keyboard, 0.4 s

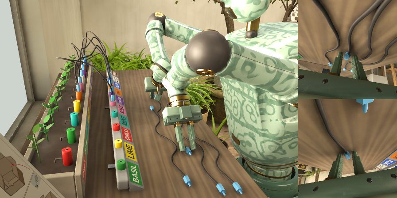R 31 420 1088, -10 77 63, -99 0 -17, 23. L 118 419 666, 14 77 -62, 97 1 23, 23. Base. Camera 437, 0 37 93, 100 -1 0

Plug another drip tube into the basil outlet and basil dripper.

R> e1 x23 L> x23
